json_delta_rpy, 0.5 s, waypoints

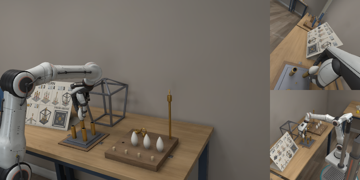R 559 218 112, -1 0 -100, 10 99 0, 18, tips 21 39 176, 22 95 178, 9 63 99, -14 58 88, -31 57 79. Base. Camera -231 -965 680, 69 65 -31, 67 -74 -6

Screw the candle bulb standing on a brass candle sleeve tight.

{"arm": {"position": {"x": -0.2, "y": 0.3, "z": -0.1}, "rotation": {"roll": -0.1, "pitch": 0.0, "yaw": 0.0}, "grip": 0.02, "thumb": {"thumb_x": -20.3, "thumb_y": 11.8, "thumb_z": -0.8}, "index": {"index_x": 20.0, "index_y": -12.0, "index_z": -0.8}, "middle": {"middle_x": -0.1, "middle_y": -0.1, "middle_z": 0.0}, "ring": {"ring_x": -0.1, "ring_y": 0.1, "ring_z": 0.3}, "little": {"little_x": 0.4, "little_y": 0.0, "little_z": -0.1}}, "base": {"forward": 0.1, "left": 0.1, "turn_left": 0.0}}
